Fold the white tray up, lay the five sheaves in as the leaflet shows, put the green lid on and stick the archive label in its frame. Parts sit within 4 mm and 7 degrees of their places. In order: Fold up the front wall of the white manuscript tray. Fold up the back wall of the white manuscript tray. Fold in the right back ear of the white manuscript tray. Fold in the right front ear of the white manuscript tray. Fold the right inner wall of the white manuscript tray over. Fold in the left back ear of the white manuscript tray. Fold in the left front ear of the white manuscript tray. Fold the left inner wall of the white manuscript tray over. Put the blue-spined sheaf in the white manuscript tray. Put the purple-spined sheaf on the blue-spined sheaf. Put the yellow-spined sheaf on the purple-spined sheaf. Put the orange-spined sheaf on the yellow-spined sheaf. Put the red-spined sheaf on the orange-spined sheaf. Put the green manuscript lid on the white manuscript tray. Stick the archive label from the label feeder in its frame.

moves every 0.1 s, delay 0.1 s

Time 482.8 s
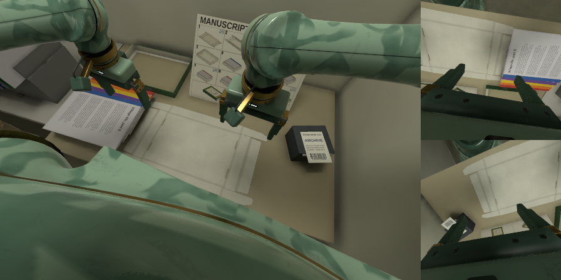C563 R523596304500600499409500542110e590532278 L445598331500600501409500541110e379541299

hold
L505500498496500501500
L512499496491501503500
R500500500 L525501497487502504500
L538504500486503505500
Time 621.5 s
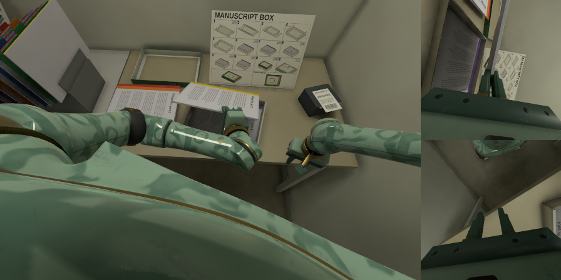C563 R576656300501600499411501545032e612554258 L515626342484539591512410541006e453596306

L507504499
hold
L499499500501501500500
hold
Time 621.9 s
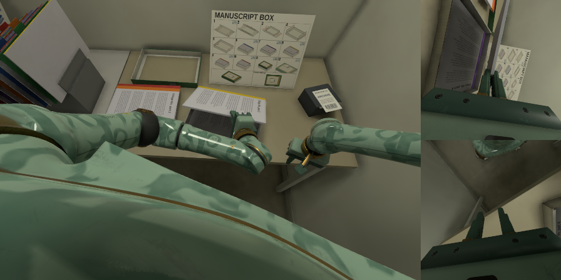C563 R577656300501600499411501545032e612554258 L520630341485539591512410541006e458595306

hold
L499513502502500500500
L500527503503501500500e507496504
L501529505
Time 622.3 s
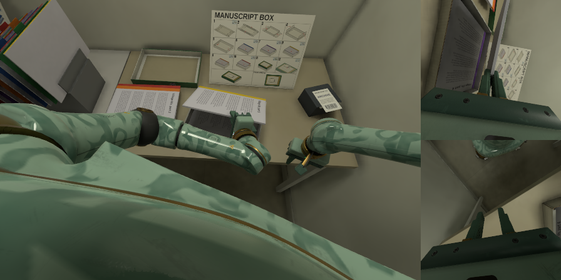C563 R577656300501600499411501545032e612554258 L520632342486539591512410541006e458595306

L502525506
L502514507
L502504507
L501499505
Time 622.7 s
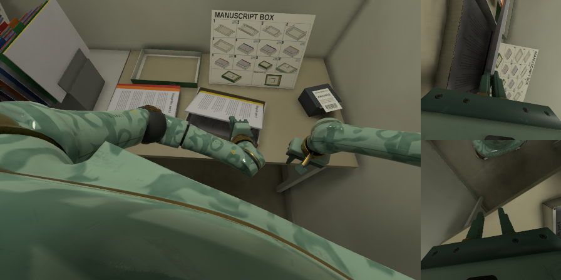C563 R576656300501600499411501545032e612554258 L521642344487538592513409539006e463593307

hold
L499498498
L498499495
L498503495
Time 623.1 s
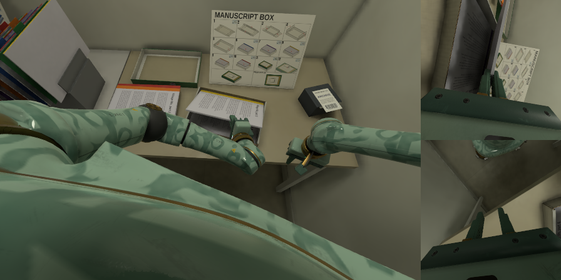C563 R576656300501600499411501545032e612554258 L521642345487538592513409540006e463593307

L499509497
L499515496498500501500
L498519493495500502500
L497525491491500502500
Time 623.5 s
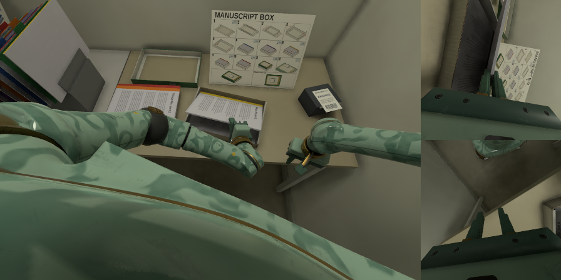C563 R576656300501600499411501545032e612554258 L521645344486537592513409538006e464594305

L497524492490500503500
L498516495492500502500e503497502
L499508498493500501512e501496505
L500503500495500501500
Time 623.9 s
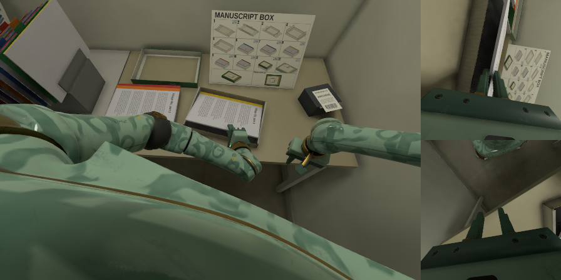C563 R577656300501600499411501545032e612554258 L520654342486542589515412544012e465595304

hold
hold
L499497498
L496491488
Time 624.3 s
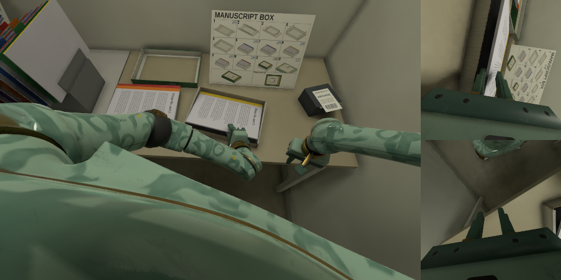C563 R576656300501600499411501545032e612554258 L520655341486546588516414548023e465594304

L494485478499500500500
L502485475494500502500
L510486479489500504500
L499486491491500503500
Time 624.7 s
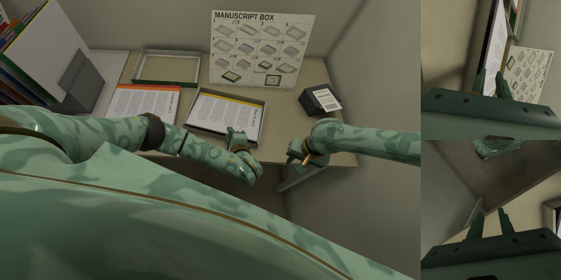C563 R577656300501600499411501545032e612554258 L519650334485550586517416552023e462597303

L483484503
L472483509e471497510
L472483508e472496509
L483489505e483498505
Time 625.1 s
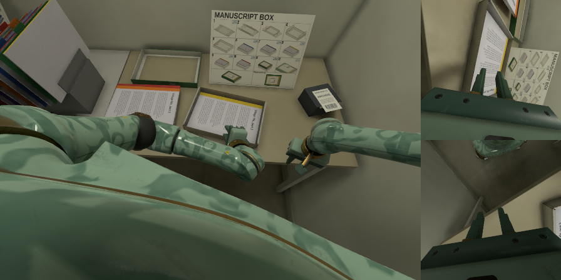C563 R577656300501600499411501545032e612554258 L514644333484556581519421559023e454597305

Le494500501
L499499500
L499500500
hold
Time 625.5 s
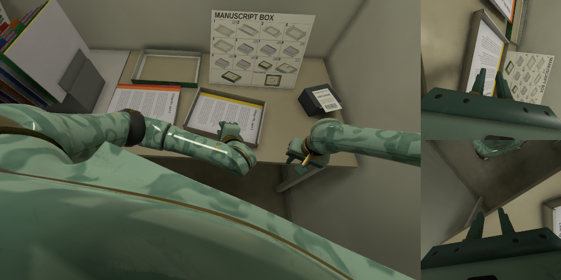C563 R576656300501600499411501545032e612554258 L510641335484556581519421558023e450596306

hold
hold
L487489498
L472479497
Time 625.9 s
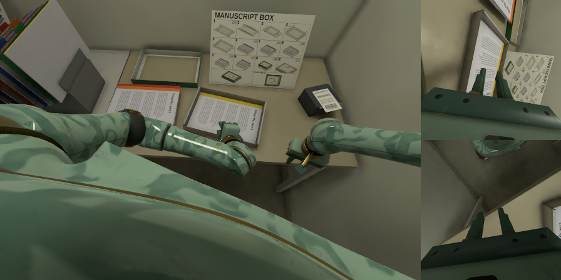C563 R576656300501600499411501545032e612554258 L510641335484556581519421558023e450596306

L457476497500497500500
L448479499499494501500e454500492
L443485500499494501500
L442490501499494501533
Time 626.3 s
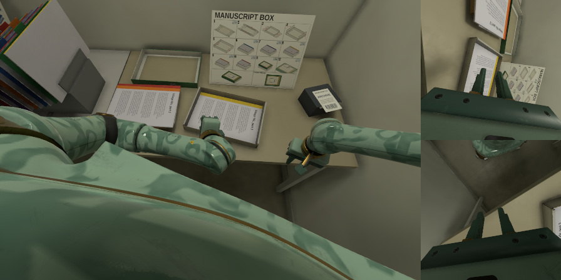C563 R577656300501600499411501545032e612554258 L491632334480557579516422560023e434597304

L441498501499493501500
L441505501499493501500e454478500
L442513501498493501500e458472504
L445520503498493501500e464471503
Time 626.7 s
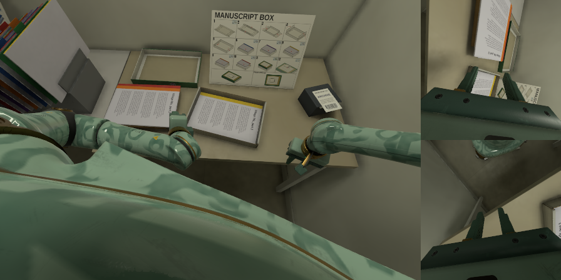C563 R577656300501600499411501545032e612554258 L466632334473559576511423563056e413590303

L448526506498493501500e471474502
L452529510498494501500e478477502
L461527515498496500500e485481503
L471521517499498500500e490486504
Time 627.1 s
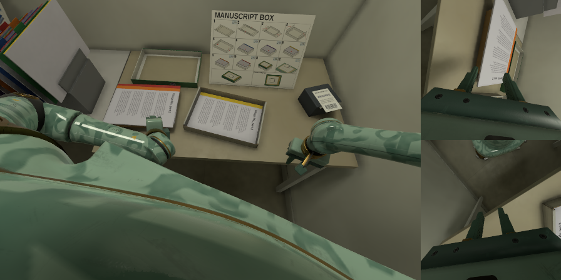C563 R577656300501600499411501545032e612555258 L445643338466560572506425566056e400579304

L483512511
hold
hold
hold
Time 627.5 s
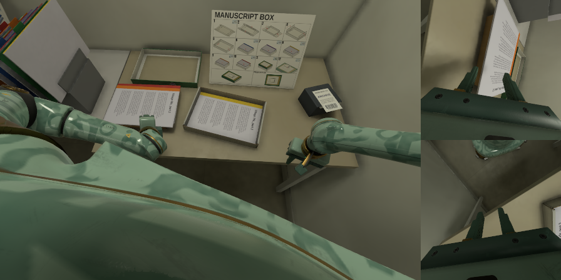C563 R576656300501600499411501545032e612554258 L439647342465560572506425566056e398575305

hold
L500500500
hold
L498505504
L493513511499501500500
L490518516
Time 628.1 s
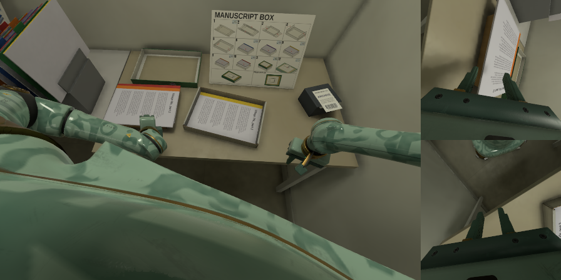C563 R577656300501600499411501545032e612554258 L438649344465561571506425566056e398575305

L489518518
L491517517
L491516517
L494511513
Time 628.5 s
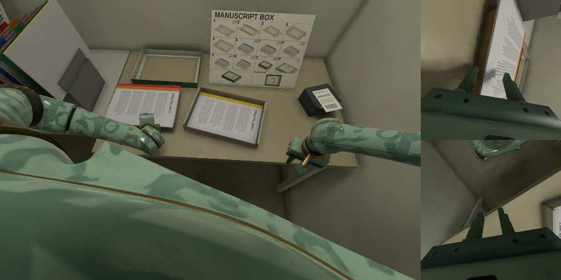C563 R577656300501600499411501545032e612554258 L434657351465561571506426567056e399575307

L497505506
L499501501500501500460
L500499499500501500460
L500499499500500500460
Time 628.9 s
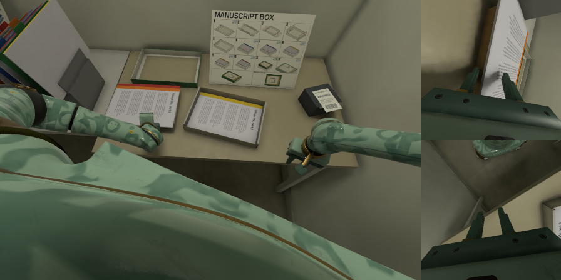C563 R577656300501600499411501545032e612554258 L433659354466561571507426567035e400575307

L500500500499500500472
L500503499498500500500
hold
L499498491498500500500
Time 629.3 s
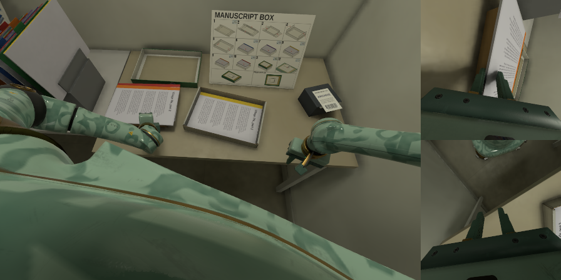C563 R577656300501600499411501545032e612554258 L433658354466559573506424564025e400575307

L498489477501500500500
L497480474505500500500
L498470486509500500500e490493494
L499464500512500499500e492491498
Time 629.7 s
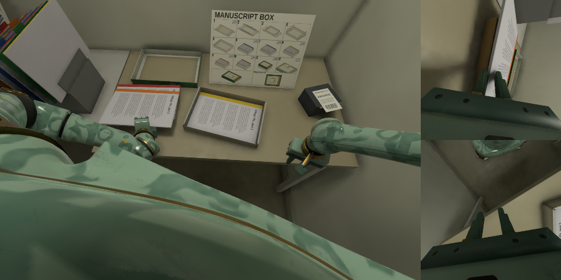C563 R577656300501600499411501545032e612554258 L432652347467553578505418557016e397575304

L500463509513500499500
L506464507510501499500
L515463500505502500500
L528464493501504500500
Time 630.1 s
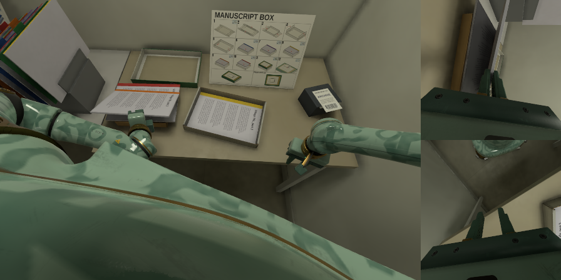C563 R577656300501600499411501545032e612554258 L434636349469539587504409542006e393572303

L541463492500506500500
L551466492501506500500e519516507
L556471494501506500500
L559479496502506500500
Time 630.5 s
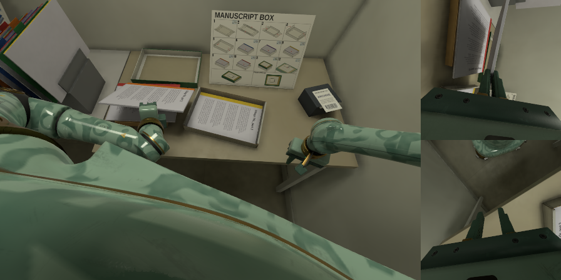C563 R577656300501600499411501545032e612554258 L452622345475540588508410543006e397575304

L561486496502506500500
L562492496502506500500e548530505
L562496496501506499500e551523507
L563501497501505499500e555520505
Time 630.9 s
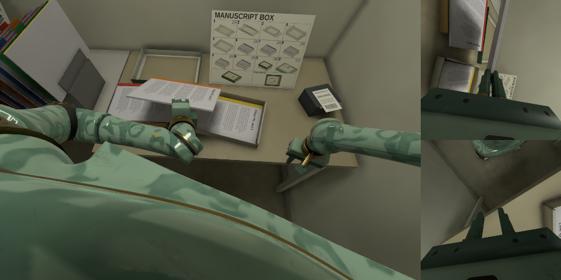C563 R577656300501600499411501545032e612554258 L478618343482539590511410542006e414588306

L562505497e558518501
L561511497
L559517497501501500500
L554521497
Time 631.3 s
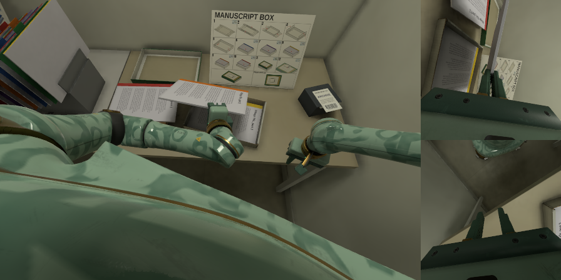C563 R577656300501600499411501545032e612554258 L504621342484539591512410541006e438596306

L543524496e544498498
L529519497
L512509499
hold
